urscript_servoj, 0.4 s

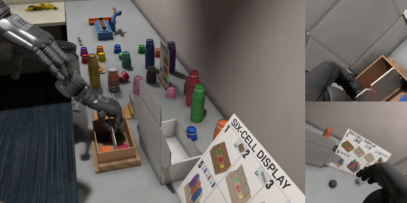R joints 120 41 -68 98 -96 106 -126, 464 -186 439, 0 0 -100, 100 0 0, 96, tips 15 -12 123, 21 106 124, 4 106 125, -13 107 122, -28 104 102. L joints 78 24 -79 99 35 -93 82, 555 76 96, 7 5 -100, -97 -22 -8, 0, tips 14 -38 124, 24 -52 125, 6 -51 125, -10 -43 56, -22 -41 51. Torso joints 259. Base. Camera 729 -765 745, -3 84 -54, 100 4 0
servoj([2.1016, 0.7216, -1.1829, 1.7151, -1.6767, 1.8492, -2.1906]) # right
rq_move(0) # right
set_thumb([0.015, -0.012, 0.123]) # right
set_index([0.021, 0.106, 0.124]) # right
set_middle([0.004, 0.106, 0.125]) # right
set_ring([-0.013, 0.107, 0.122]) # right
set_little([-0.028, 0.104, 0.102]) # right
servoj([1.3653, 0.4239, -1.3871, 1.7271, 0.6042, -1.6204, 1.4226]) # left
rq_move(255) # left
set_thumb([0.014, -0.038, 0.124]) # left
set_index([0.024, -0.052, 0.125]) # left
set_middle([0.006, -0.051, 0.125]) # left
set_ring([-0.010, -0.043, 0.056]) # left
set_little([-0.022, -0.041, 0.051]) # left
set_torso([0.259])
set_base([0.000, 0.000, 0.0000])

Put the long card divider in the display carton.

servoj([2.1010, 0.7219, -1.1831, 1.7160, -1.6768, 1.8490, -2.1902]) # right
servoj([1.3166, 0.4224, -1.4102, 1.7079, 0.5537, -1.5795, 1.4389]) # left
rq_move(254) # left
set_thumb([0.014, -0.045, 0.121]) # left
set_index([0.022, -0.050, 0.124]) # left
set_middle([0.005, -0.046, 0.123]) # left
set_little([-0.021, -0.041, 0.052]) # left
set_base([0.000, 0.000, 0.0002])
